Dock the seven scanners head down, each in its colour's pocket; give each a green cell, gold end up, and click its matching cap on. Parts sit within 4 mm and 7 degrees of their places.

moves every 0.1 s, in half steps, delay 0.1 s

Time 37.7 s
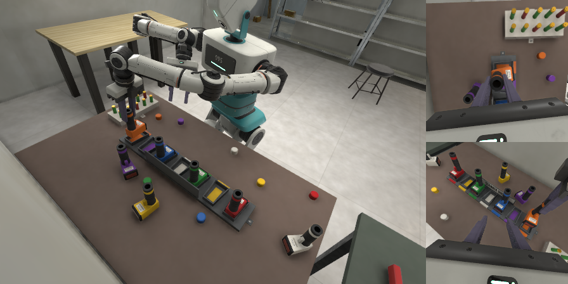C545 R472629439493580440401500512056e419582527 L421643423488599508555500584033e502588411

L489512513500510500500
L497502505
hold
hold
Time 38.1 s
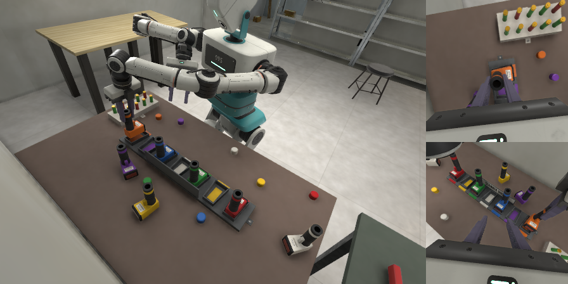C545 R472628439493580440401500512056e419582527 L418645426488599509560500580033e501589414

L500510500
L502522501501500498500
L502526501
L502526501
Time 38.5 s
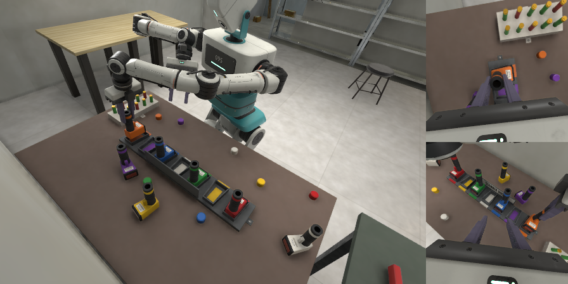C545 R472629439493580440401500512056e419582527 L419648426489599509560499580033e501591414

L502532501
L500534500
L500520500
hold
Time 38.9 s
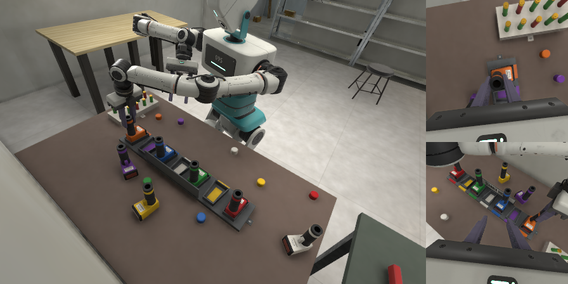C545 R472629439493580440401500512056e419582527 L419655426489599509560499580033e501594413

L501502498
hold
L500502500500500500523
hold
hold
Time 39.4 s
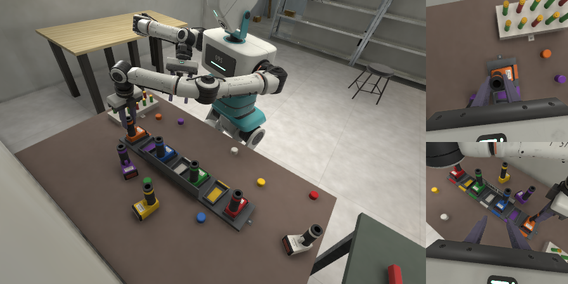C545 R472628439493580440401500512056e419582527 L419655426489599509560500580033e501594413

hold
hold
L500500500
L500492500
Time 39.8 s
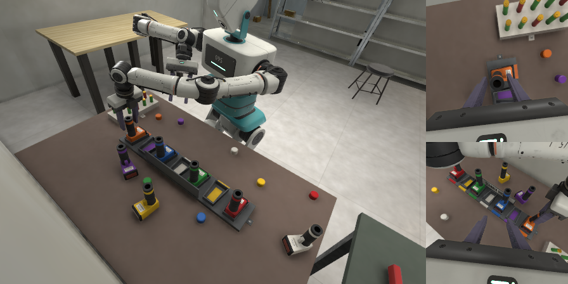C545 R472629439493580440401500512056e419582527 L419655426489599509560500580056e501594413

L500452500
L502416496
L511432478498492499500
L520470454498482499500
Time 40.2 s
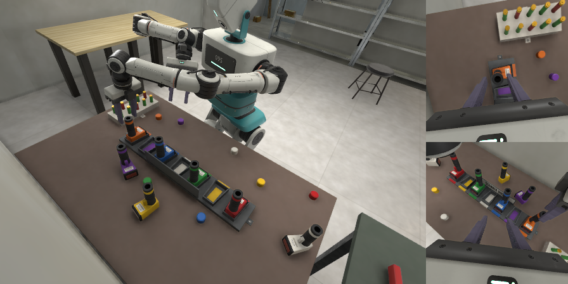C545 R472628439493580440401500512056e419582527 L419644425488599509560500580056e501589413

L531486428500472500500
L540482413500466500500
L544480406501464498500
L544482406501464498500
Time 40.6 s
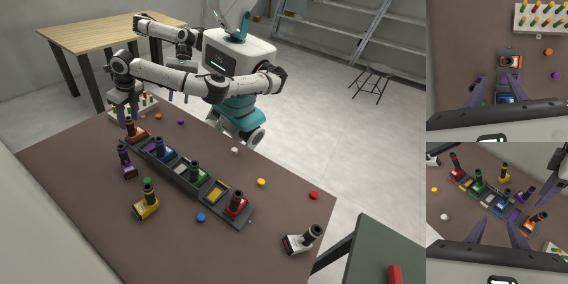C545 R472628439493580440401500512056e419582527 L428639406487599505537500593056e510586399

L544488406500464500500
L545492404500464500500
L545496404500464500500
L545500404501464498500
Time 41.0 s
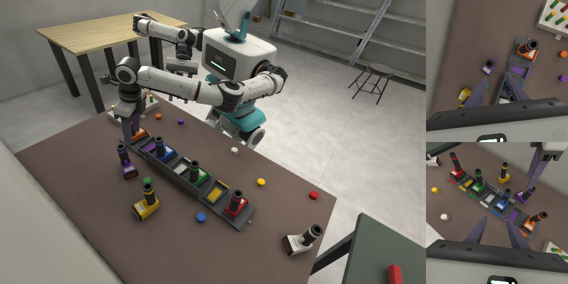C545 R472628439493580440401500512056e419582527 L437637385486599502510500599056e520586388

L545500404501464498500
L545502404498462499500
L545504404498462499500
L543510407500464500500
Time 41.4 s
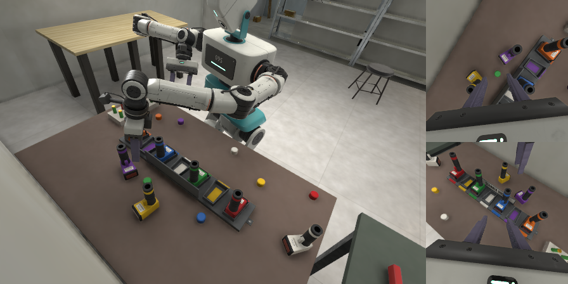C545 R472628439493580440401500512056e419582527 L447637364486599498482500598056e528586383

L541524411500464500500
L538536416498464499500
L530534434498472499500
L519526456498482499500
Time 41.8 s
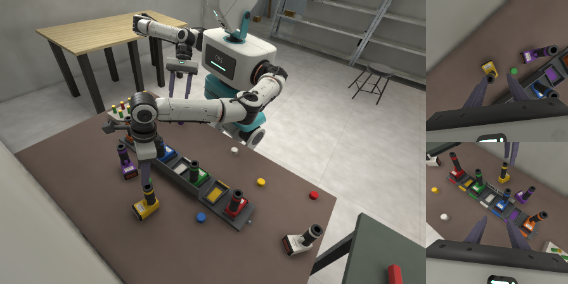C545 R472629439493580440401500512056e419582527 L455644347487599495458499591056e532589380

L511514478498490499500
L504504493
hold
L500500500
L500506500
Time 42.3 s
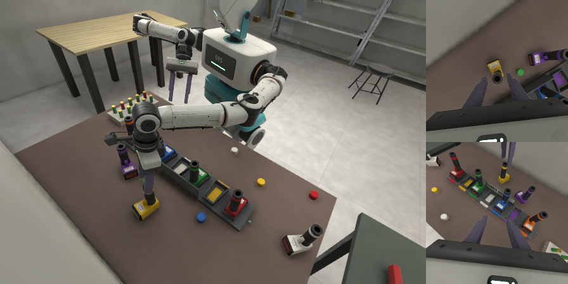C545 R472628439493580440401500512056e419582527 L457645344488599493454500589056e532589379

L499536502
L501566503
L502566501
L500546500
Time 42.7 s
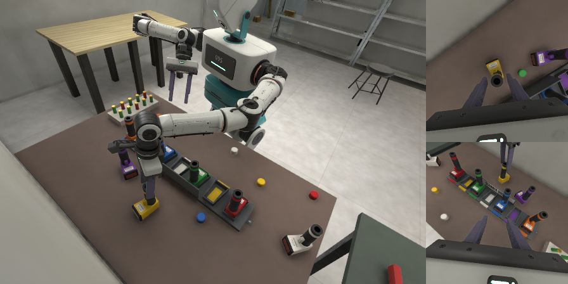C545 R472629439493580440401500512056e419582527 L457656344488599493454500589056e534595378

L499522502
L500508500
hold
L500500500
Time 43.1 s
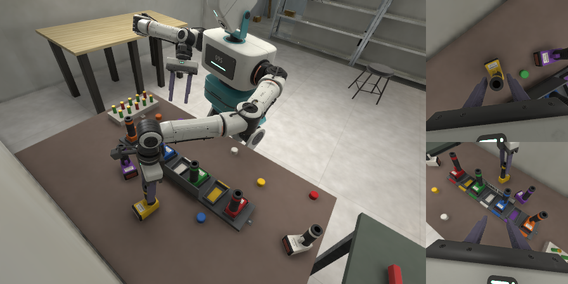C545 R472628439493580440401500512056e419582527 L457659344488599493454500589056e534596378

L499500502500500500460
L500500500500500500460
L500500500500500500460
L500500500500500500460
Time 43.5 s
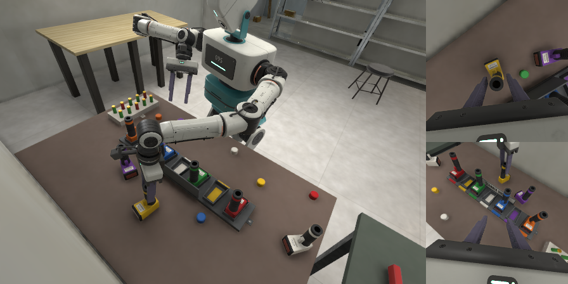C545 R472628439493580440401500512056e419582527 L457659344488599493454500589044e534596378

L500498500500500500467
hold
R498500499 L500496500
R486500487501504498500 L500478500
R470500470504510497500 L503458499502502501500
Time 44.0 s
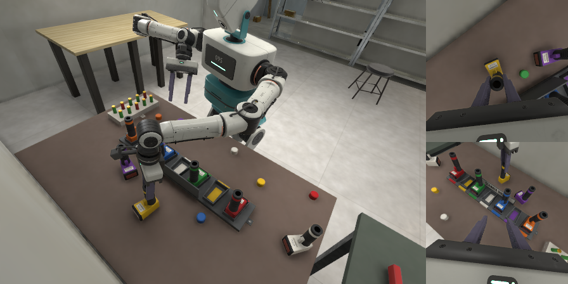C545 R471628438492580440401500513056e419582527 L457658344488599493454500589032e534595378

R456502454505516498500e508490475 L512456493502516501500
R446502442507518499500e510490465 L521464484499530502500
R441500438507520499500 L527468482500536500500
R439504437505520498500 L528466483500538500500
